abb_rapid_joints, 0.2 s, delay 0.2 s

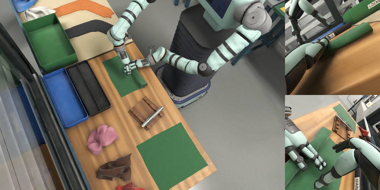R joints 71 13 -54 31 117 -73 -50, 583 -11 859, 0 0 -100, 6 100 0, 81, tips 13 -11 103, 18 89 104, 3 90 105. L joints 48 15 -82 71 -8 -69 141, 523 -28 769, 47 -27 -84, -89 -14 -44, 25, tips 46 -87 63, 22 -120 81, 4 -129 85. Torso joints 293. Base. Camera 900 562 1938, -27 -31 -91, -87 49 8
T_ROB_R: MoveAbsJ [70.5,12.7,-53.9,30.7,117.2,-73.3,-50.2], vmax, fine, tool0;
T_ROB_R: g_MoveTo 80.6;
T_ROB_R: Set_thumb [13.0,-11.0,103.1];
T_ROB_R: Set_index [17.6,89.2,104.2];
T_ROB_R: Set_middle [3.1,89.6,105.2];
T_ROB_L: MoveAbsJ [48.2,14.8,-81.9,71.4,-7.6,-69.0,141.3], vmax, fine, tool0;
T_ROB_L: g_MoveTo 25.1;
T_ROB_L: Set_thumb [46.1,-87.0,62.9];
T_ROB_L: Set_index [22.4,-120.0,81.1];
T_ROB_L: Set_middle [3.8,-129.5,85.3];
Set_torso [293.3];
Set_base [0.0,0.0,0.0];

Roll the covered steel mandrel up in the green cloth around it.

T_ROB_R: MoveAbsJ [70.7,12.5,-53.9,30.4,117.3,-73.3,-50.4], vmax, fine, tool0;
T_ROB_R: Set_thumb [13.1,-11.0,103.2];
T_ROB_R: Set_index [18.1,89.9,104.1];
T_ROB_R: Set_middle [3.1,89.7,105.2];
T_ROB_L: MoveAbsJ [48.0,14.5,-82.1,70.4,-8.0,-68.1,142.0], vmax, fine, tool0;
T_ROB_L: g_MoveTo 24.8;
T_ROB_L: Set_thumb [47.2,-87.1,62.7];
T_ROB_L: Set_middle [2.8,-128.4,84.4];
Set_base [0.1,0.0,0.0];
